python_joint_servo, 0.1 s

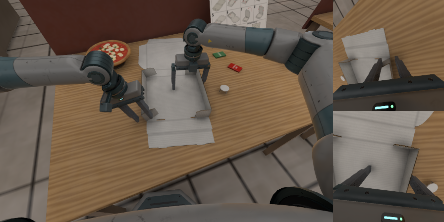R joints 83 32 -90 93 -97 86 62, 640 -162 15, 0 -1 -100, -1 -100 1, 127. L joints 82 38 -91 127 82 -69 88, 463 51 43, -1 -34 -94, 2 94 -34, 48. Torso joints 632. Base. Head -6 54. Camera 125 -8 547, 58 -6 -81, -10 -100 0
right.servo_j([1.449, 0.558, -1.578, 1.623, -1.686, 1.508, 1.078])
right.gripper.move(0.127)
left.servo_j([1.435, 0.658, -1.594, 2.211, 1.435, -1.201, 1.535])
left.gripper.move(0.048)
torso.move(0.632)
base.move(0.000, 0.000, 0.000)
head.move(-0.098, 0.951)

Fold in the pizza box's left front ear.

right.servo_j([1.445, 0.533, -1.603, 1.607, -1.707, 1.526, 1.095])
right.gripper.move(0.128)
left.servo_j([1.434, 0.661, -1.587, 2.143, 1.461, -1.196, 1.463])
torso.move(0.631)
